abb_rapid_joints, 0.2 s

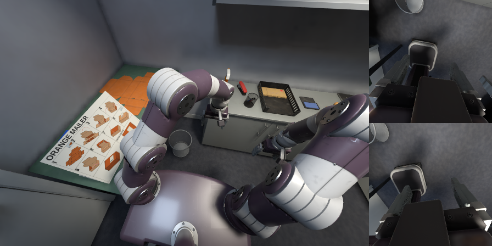R joints 30 12 21 118 0 29 -30, 328 -345 894, 0 0 -100, 0 -100 0, 94. L joints -35 28 2 95 0 55 35, 410 -56 975, 0 0 -100, 0 -100 0, 94. Torso joints 646. Base. Head 12 54. Camera 12 13 1512, 57 12 -81, 20 -98 0
T_ROB_R: MoveAbsJ [30.2,12.3,20.7,118.2,0.0,28.8,-30.3], vmax, fine, tool0;
T_ROB_R: g_MoveTo 94.0;
T_ROB_L: MoveAbsJ [-35.0,28.2,2.4,94.7,0.0,54.7,35.0], vmax, fine, tool0;
T_ROB_L: g_MoveTo 94.0;
Set_torso [645.9];
Set_base [0.0,0.0,0.0];
Set_head [11.6,54.4];

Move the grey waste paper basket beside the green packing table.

T_ROB_R: MoveAbsJ [30.2,12.2,20.7,118.4,0.0,28.8,-30.3], vmax, fine, tool0;
T_ROB_L: MoveAbsJ [-35.0,28.1,2.5,94.9,0.0,54.6,35.0], vmax, fine, tool0;
Set_base [58.4,-16.9,0.0];
